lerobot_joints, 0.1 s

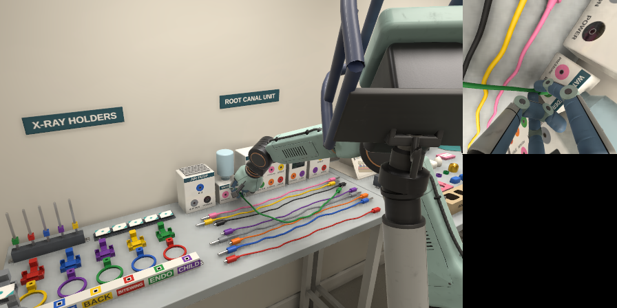R joints -15 9 91 -23 33 29, 632 114 43, 60 -1 -80, 80 1 60, 19, tips 0 27 98, 10 -8 143, -9 -8 142. Torso joints 20. Base. Camera -197 583 553, 83 -44 -36, -47 -88 -2
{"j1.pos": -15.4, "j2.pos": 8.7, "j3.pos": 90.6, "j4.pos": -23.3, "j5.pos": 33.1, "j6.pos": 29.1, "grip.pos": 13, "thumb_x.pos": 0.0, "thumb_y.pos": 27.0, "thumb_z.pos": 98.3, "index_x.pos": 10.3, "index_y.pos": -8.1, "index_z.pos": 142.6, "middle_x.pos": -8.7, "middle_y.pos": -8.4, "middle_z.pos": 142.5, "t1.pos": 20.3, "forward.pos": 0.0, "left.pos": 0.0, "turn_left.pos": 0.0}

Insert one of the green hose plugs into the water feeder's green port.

{"j1.pos": -16.8, "j2.pos": 11.2, "j3.pos": 87.3, "j4.pos": -30.6, "j5.pos": 35.5, "j6.pos": 33.6, "grip.pos": 6, "thumb_x.pos": 0.0, "thumb_y.pos": 26.9, "thumb_z.pos": 98.4, "index_x.pos": -0.2, "index_y.pos": 0.6, "index_z.pos": 141.6, "middle_x.pos": 0.4, "middle_y.pos": 0.6, "middle_z.pos": 141.7, "t1.pos": 20.3, "forward.pos": 0.1, "left.pos": 0.0, "turn_left.pos": 0.0}
